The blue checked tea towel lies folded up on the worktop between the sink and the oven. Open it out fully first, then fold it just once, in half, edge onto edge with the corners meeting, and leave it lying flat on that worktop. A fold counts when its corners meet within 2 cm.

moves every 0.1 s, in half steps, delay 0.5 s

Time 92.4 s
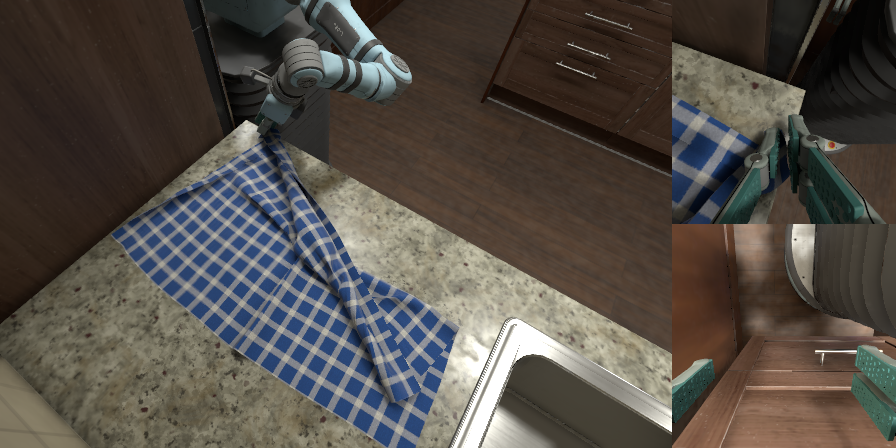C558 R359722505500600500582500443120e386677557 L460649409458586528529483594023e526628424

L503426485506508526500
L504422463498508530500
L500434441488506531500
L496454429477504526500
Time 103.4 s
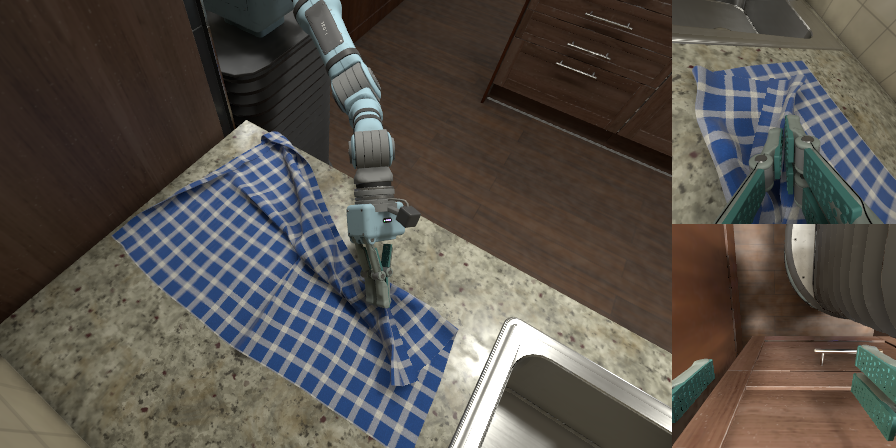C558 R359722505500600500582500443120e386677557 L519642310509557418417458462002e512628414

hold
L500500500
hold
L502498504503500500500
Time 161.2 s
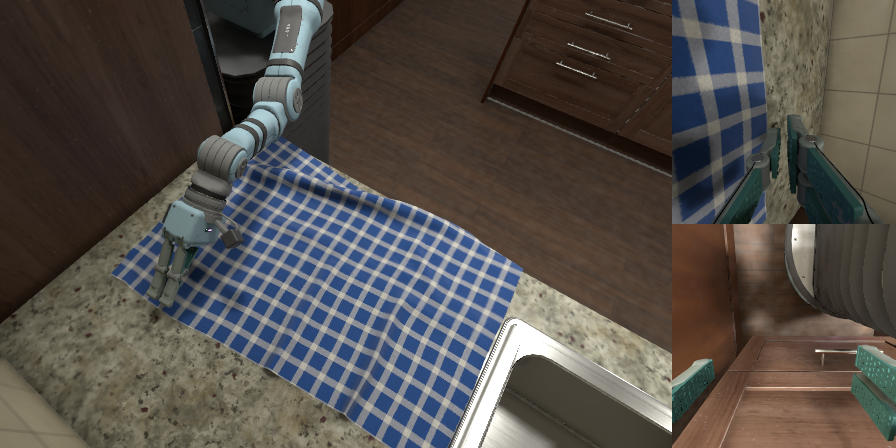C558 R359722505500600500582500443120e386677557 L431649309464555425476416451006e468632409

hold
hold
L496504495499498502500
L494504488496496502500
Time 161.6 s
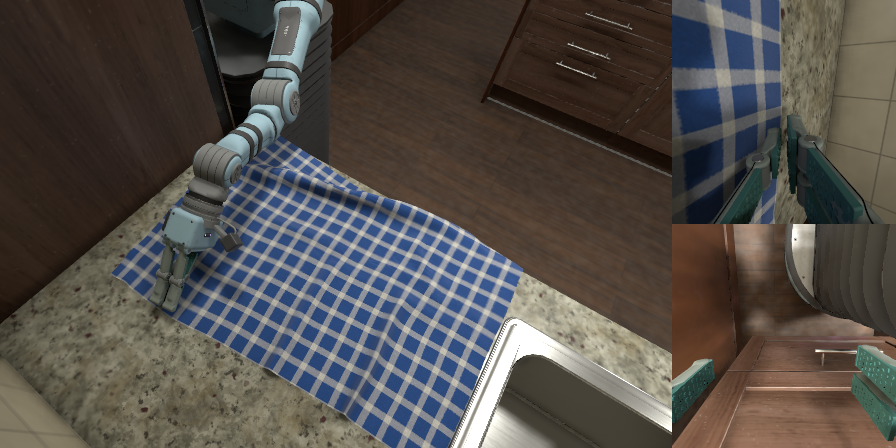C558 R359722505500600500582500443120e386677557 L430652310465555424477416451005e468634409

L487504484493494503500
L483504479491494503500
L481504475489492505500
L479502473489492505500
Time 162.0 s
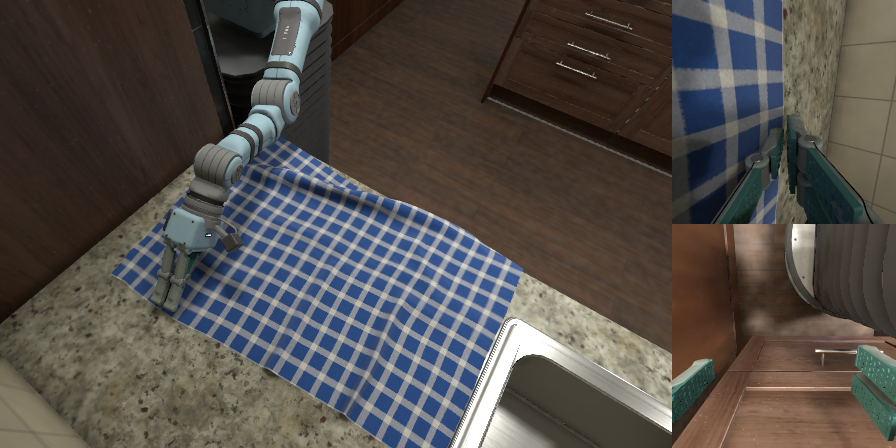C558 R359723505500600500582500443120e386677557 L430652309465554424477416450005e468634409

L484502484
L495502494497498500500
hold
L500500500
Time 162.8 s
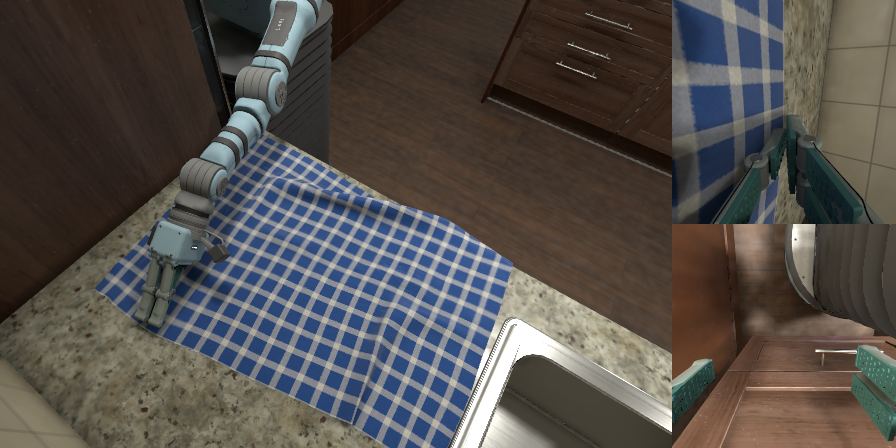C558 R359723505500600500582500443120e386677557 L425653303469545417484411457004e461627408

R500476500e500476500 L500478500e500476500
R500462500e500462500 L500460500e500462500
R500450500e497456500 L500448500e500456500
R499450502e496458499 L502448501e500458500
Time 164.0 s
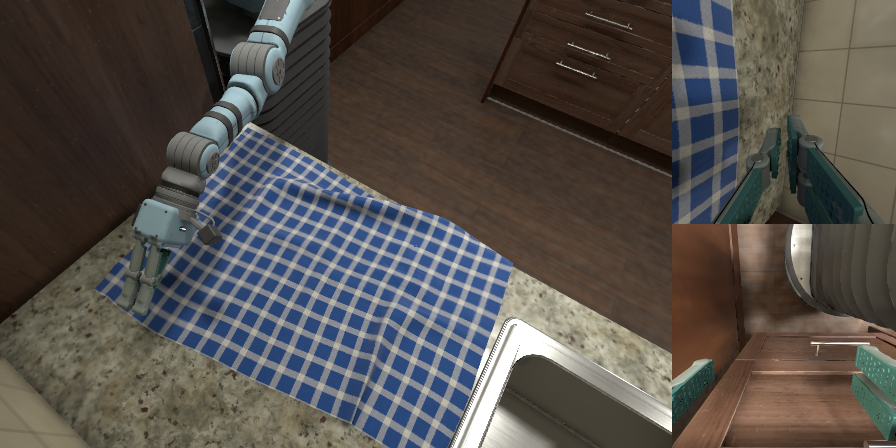C558 R359706505500600500582500443120e386662557 L425636303469546417484411457006e462612408

hold
hold
hold
L522496518507498490500
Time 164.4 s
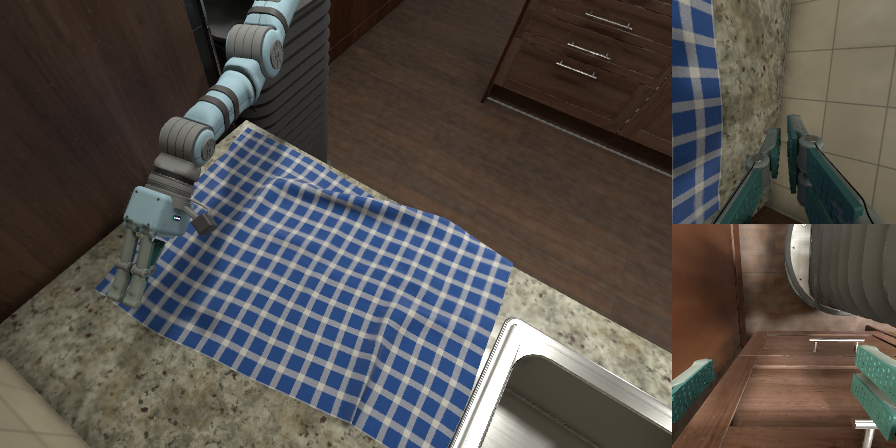C558 R359700505500600500582500443120e386655557 L425631303469546417484411457006e461604408

L544494535517496480500
L559494548523496474500
L567494554527496472500
L569494558528496473500
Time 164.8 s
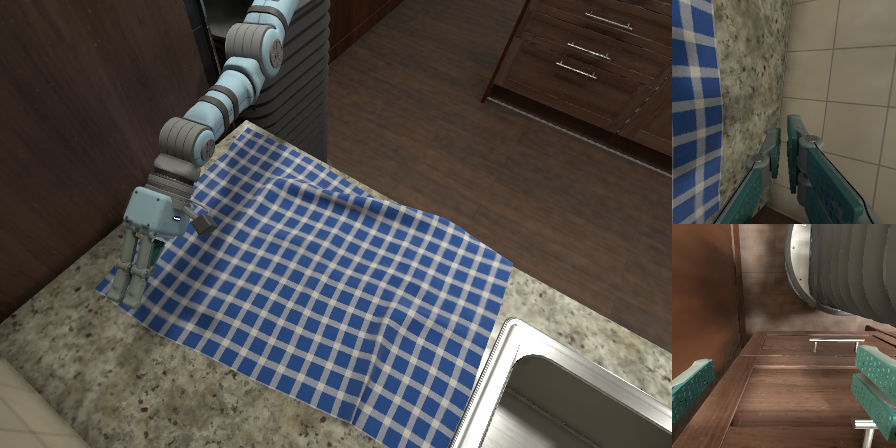C558 R359700505500600500582500443120e386655557 L425631303469546417484411457006e461605408

L575494560531498473500
L579494562530500475500
L581496566529500476500
L587498571521500480500
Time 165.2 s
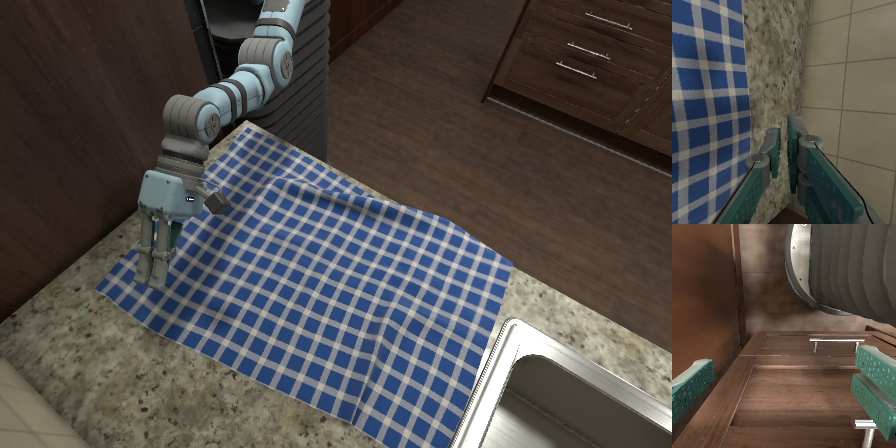C558 R359700505500600500582500443120e386655557 L438629314482564425470424443006e467613410

L589500572511500481500
L590504570500500478500
L588508569493500475500
L585510567488498472500
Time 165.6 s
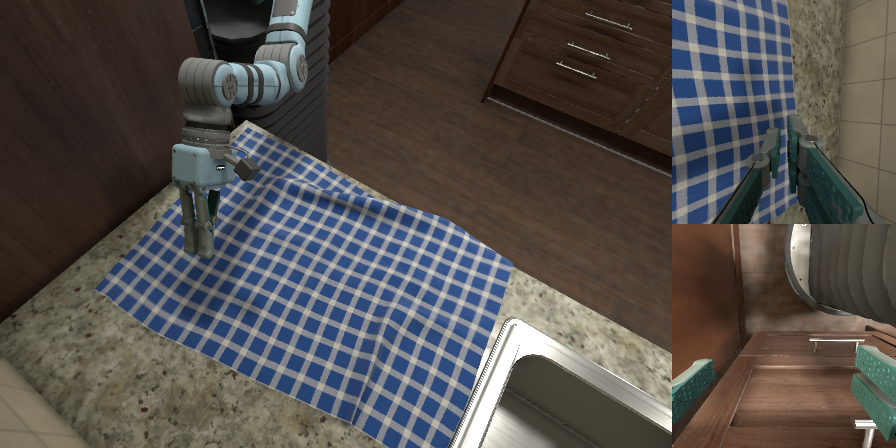C558 R359700505500600500582500443120e386655557 L452628326492577437460440431006e475615410

L580512563486494468500
L582516564488494465500
L583518563491494464500
L586520562498492464500
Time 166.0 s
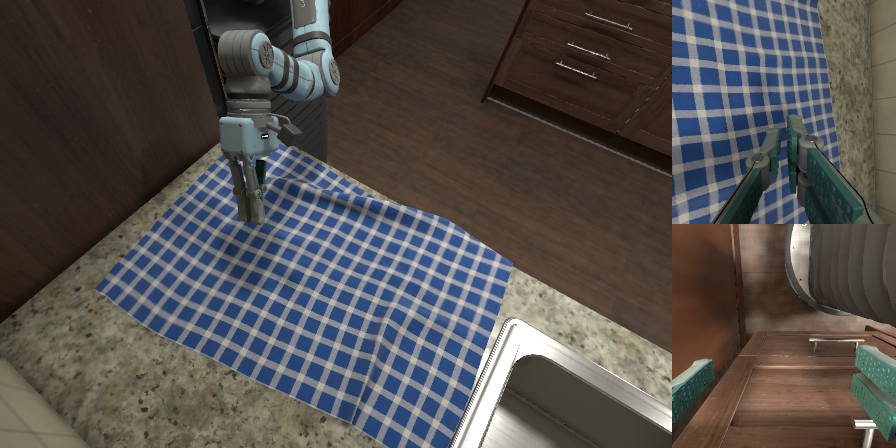C558 R359700505500600500582500443120e386655557 L471629341504577436451446432006e494623415

L589522562504490463500
L587526561508490464500
L581530559512490465500
L558542543517490475500
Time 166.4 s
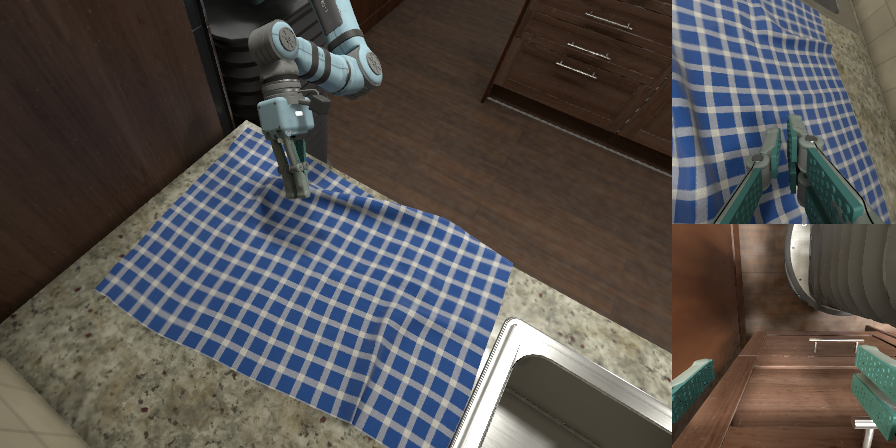C558 R359700505500600500582500443120e386655557 L488632354523566429441451436006e516625426

L531552526518490485500
L514538512
L504516505506496499500
L500502503503498500500
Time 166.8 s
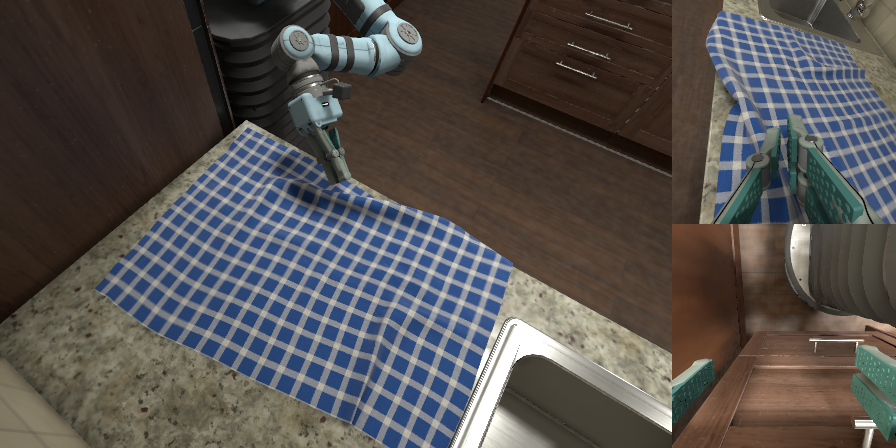C558 R359700505500600500582500443120e386655557 L505637367543559432435469431006e533613433

hold
L500498500
L500502497
L496514495
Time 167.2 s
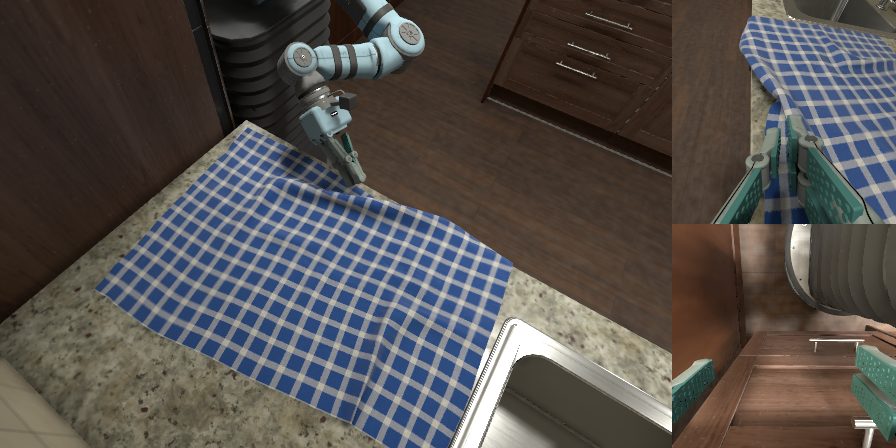C558 R359700505500600500582500443120e386655557 L509645370550561439436478426006e532618436

L496526492
L496526495
L498518499
L500510500
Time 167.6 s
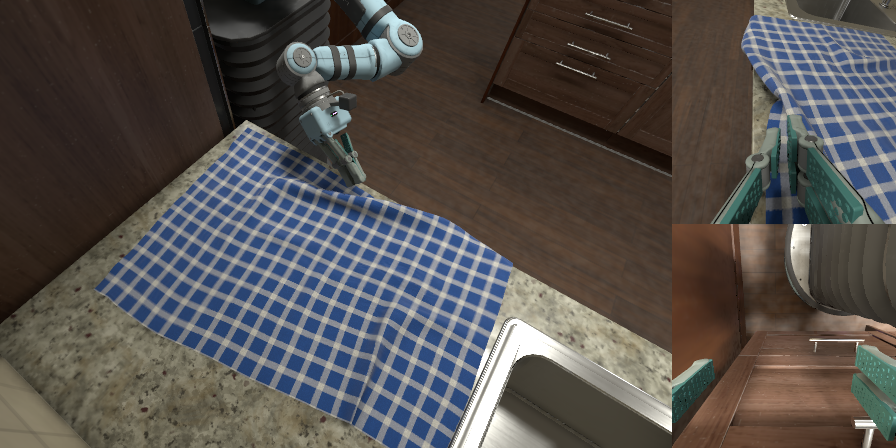C558 R359700505500600500582500443120e386655557 L509645370551562440437479426006e531619436

hold
hold
hold
hold
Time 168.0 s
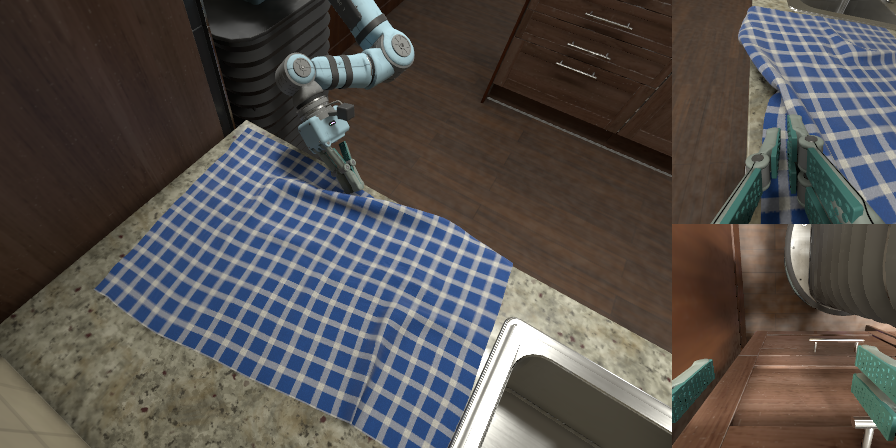C558 R359700505500600500582500443120e386655557 L508650369551562440437479425006e528625438

L501502506499500502500
L505504511
L512504518
L518504523
L523504523
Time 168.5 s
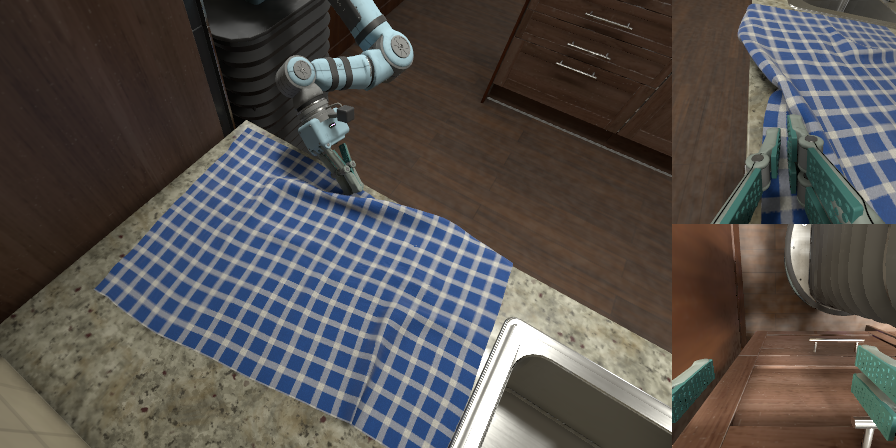C558 R359700505500600500582500443120e386655557 L508650369551562440437479426006e528626438

L523504523
L516504516
hold
hold
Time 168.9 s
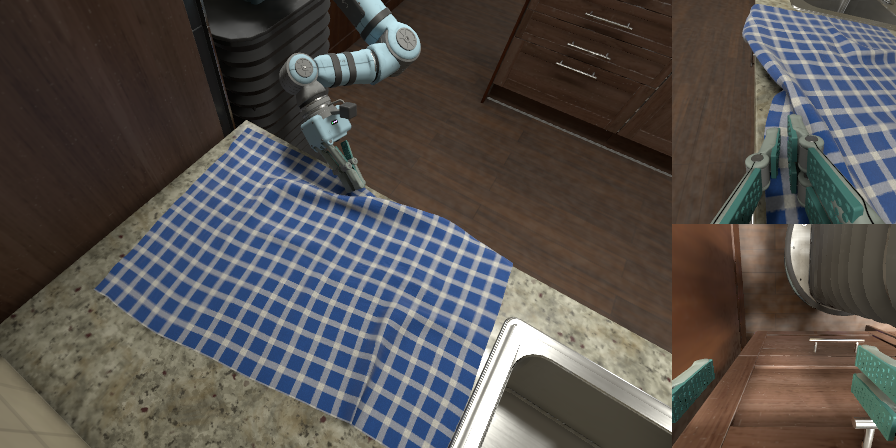C558 R359700505500600500582500443120e386655557 L510650373550561438436477426006e533619439

hold
hold
hold
L502476501491500489500
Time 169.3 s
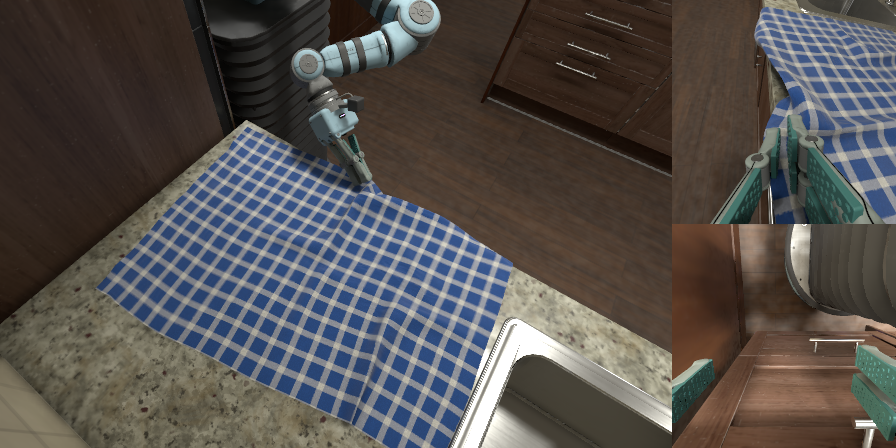C558 R359700505500600500582500443120e386655557 L513650376550561438436477426007e538607437

L504450498482500477540
L515442486482498473540
L531452473488496472540
L550470452499494473500
L569488433507492476500
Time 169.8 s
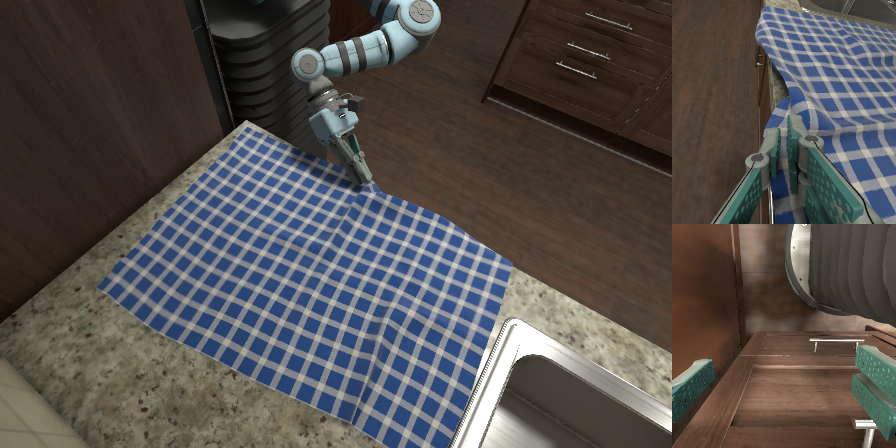C558 R359700505500600500582500443120e386655557 L513650376551561438436478426006e538609438

L578496427511492481500
L579496426513494485500
L575496428510496490500
L574496429506500495500
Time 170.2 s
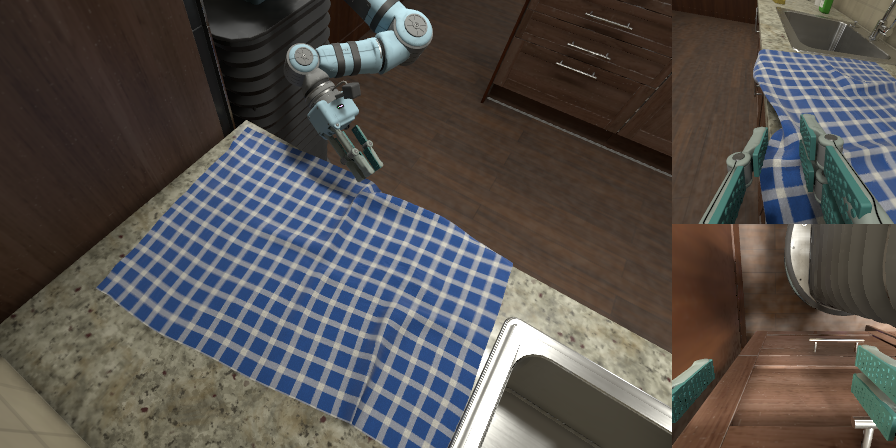C558 R359700505500600500582500443120e386655557 L517640372561544434434483427047e535614438

L575494431504504498500
L578494427504506501500
L578496427503508507500
L576496429500510510500
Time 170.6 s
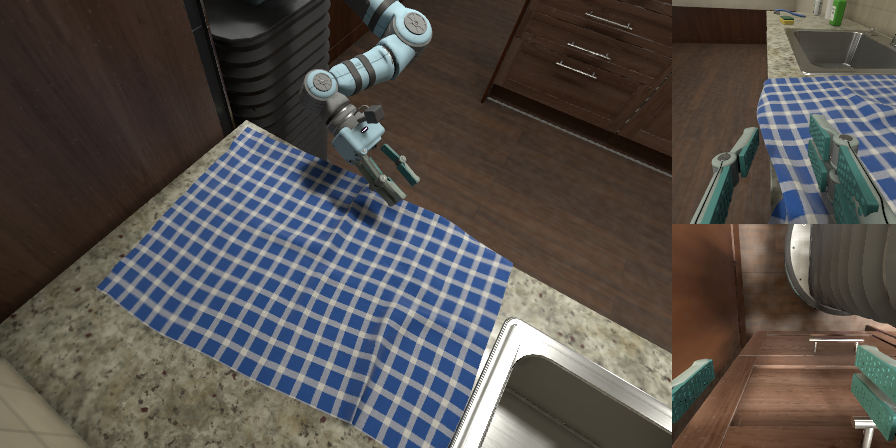C558 R359700505500600500582500443120e386655557 L534639356570542442437498422048e533613434

L573494434498512510500
L563498441493514510500
L552508453489514512500
L533524470488514514500
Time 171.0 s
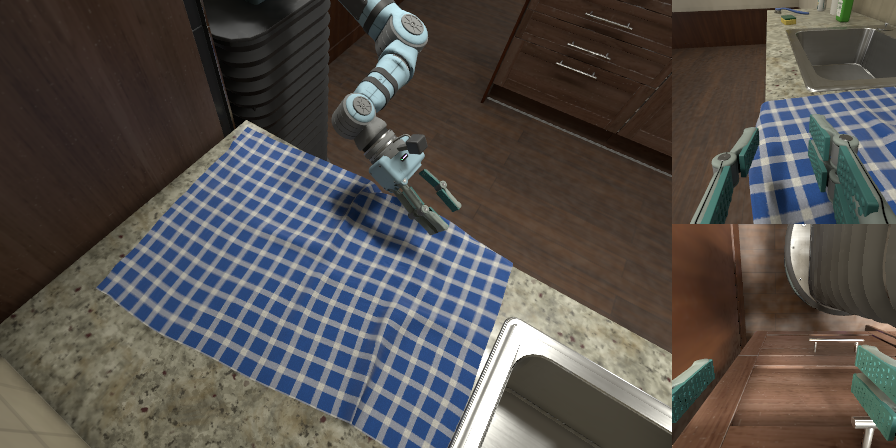C558 R359700505500600500582500443120e386655557 L553639339569546443436502424048e530612429

L519542484488514514500
L508552496489510512500
L504536501493506507500
L500514500
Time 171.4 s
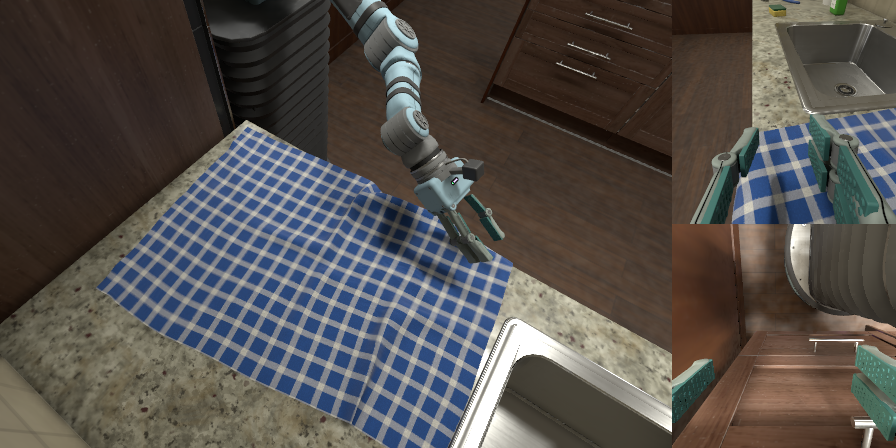C558 R359700505500600500582500443120e386655557 L565639327561550438430495428048e523610423

hold
hold
L500504500499500502500
L498510499
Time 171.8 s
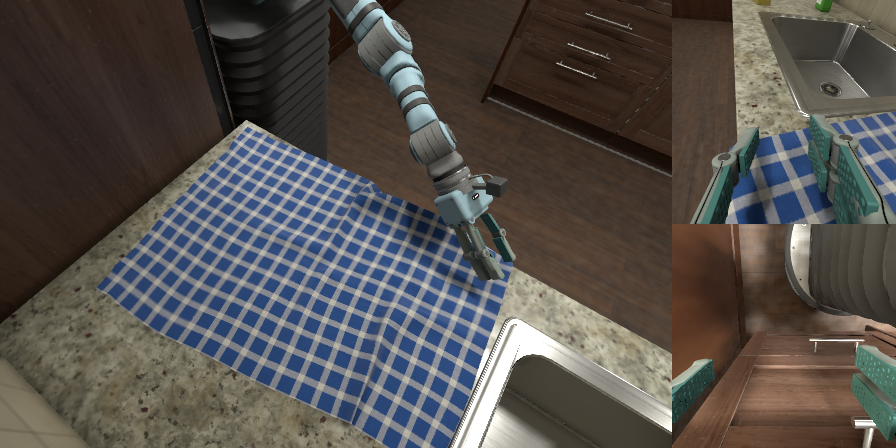C558 R359700505500600500582500443120e386655557 L569647325550550430426483435048e522611422

L500514497499502502500
L500512497499502502500
L498508499497500500500
L500506500
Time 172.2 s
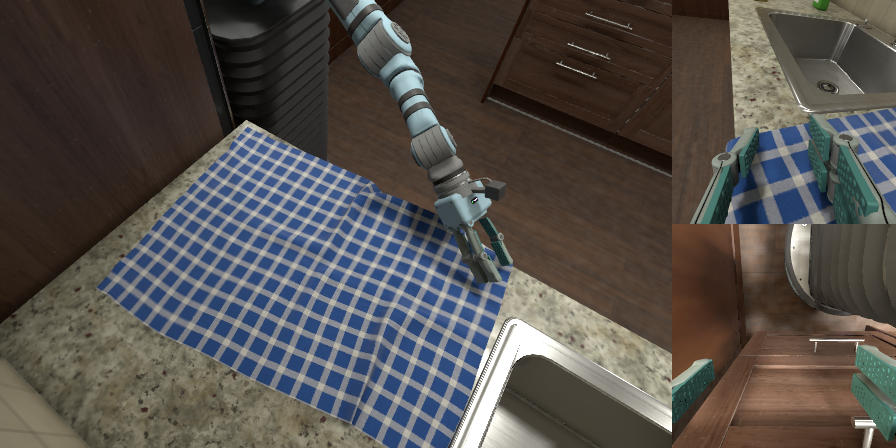C558 R359700505500600500582500443120e386655557 L569648324550550429426482436048e522611422

L500506500
hold
L500506500
hold
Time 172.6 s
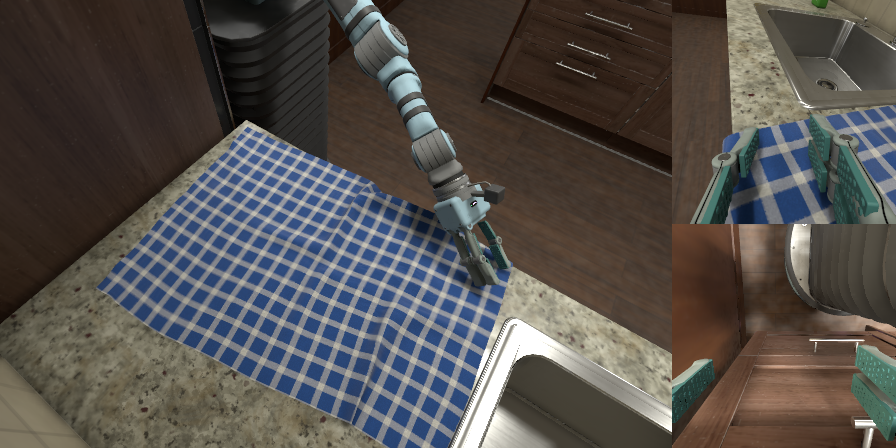C558 R359700505500600500582500443120e386655557 L569651324548550428425481436048e520611421

L500506500500500503500
hold
hold
L501510498502498501500
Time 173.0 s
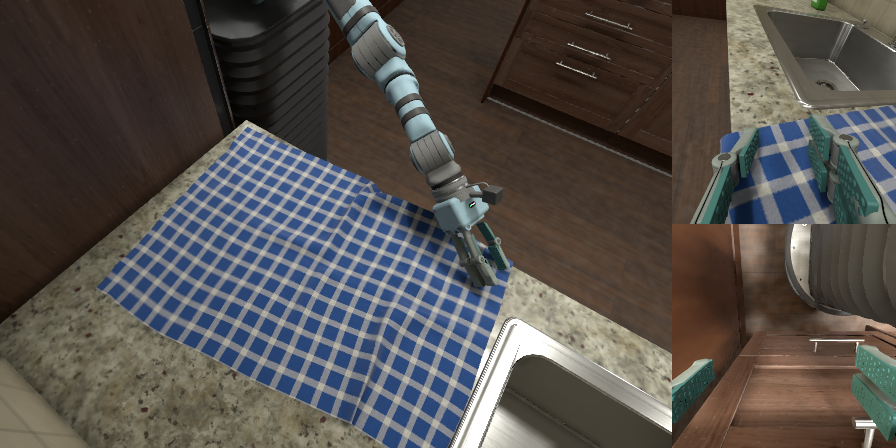C558 R359700505500600500582500443120e386655557 L569651324549548428425481437048e519612420

L501514498
L498514499503500502500
hold
hold
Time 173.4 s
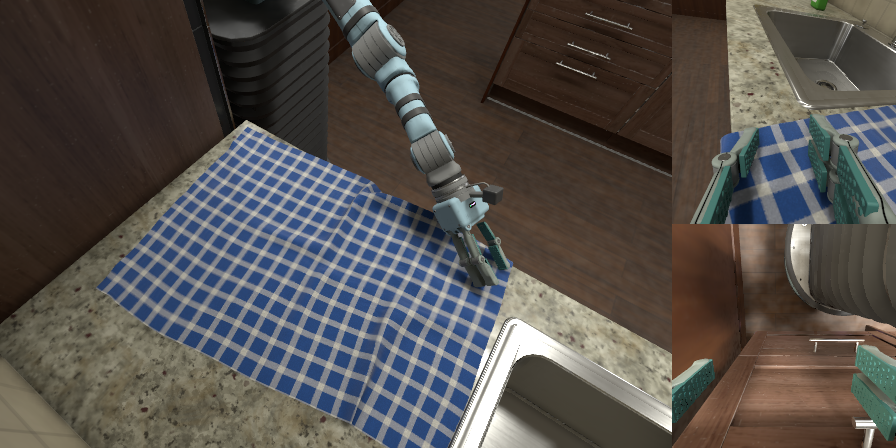C558 R359700505500600500582500443120e386655557 L569651324549549427425480437048e520611420

L501514498
L501516498503498502500
hold
L500516497
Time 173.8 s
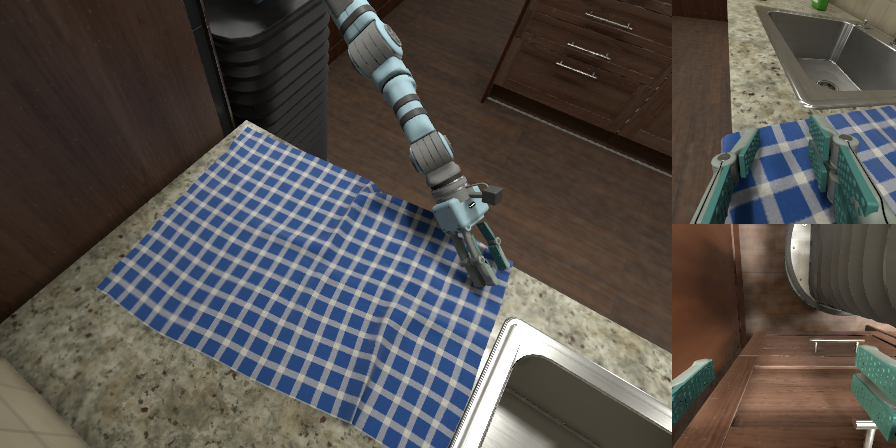C558 R359700505500600500582500443120e386655557 L569651324549549428425482436048e518611419

hold
hold
L500516497502500504494
hold
